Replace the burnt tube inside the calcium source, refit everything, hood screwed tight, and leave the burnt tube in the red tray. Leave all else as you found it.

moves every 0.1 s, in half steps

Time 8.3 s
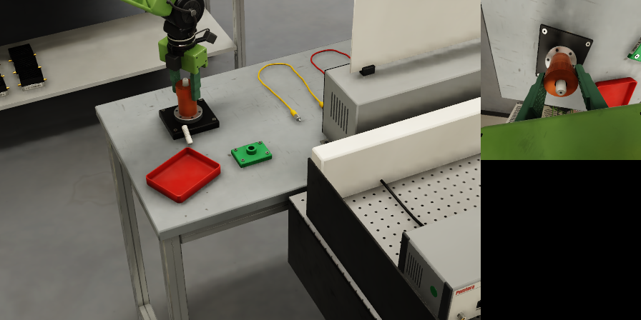C539 R456777648500600500579500439050e382650585

hold
hold
R500498500500490500500
R500498500500478500500
R500498500500460500500
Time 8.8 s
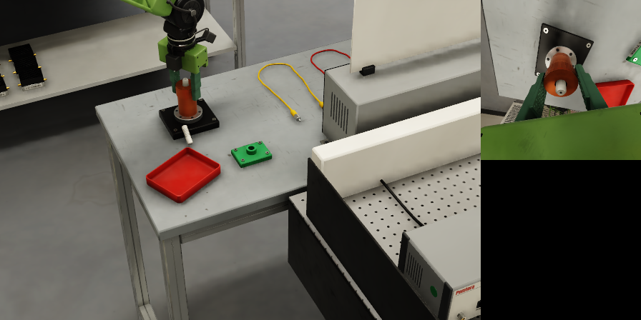C539 R456777648500600500582500442049e382650585

R500498500500444500500
R500498500500430500500
R500498500500422500500
R500498500500420500500
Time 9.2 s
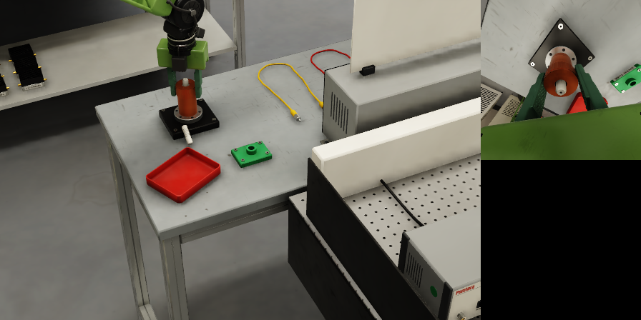C539 R456777648500600500599500489049e382650585

R500498500500420500500
R500498500500418500500
R500498500500418500500
R500498500500418500500
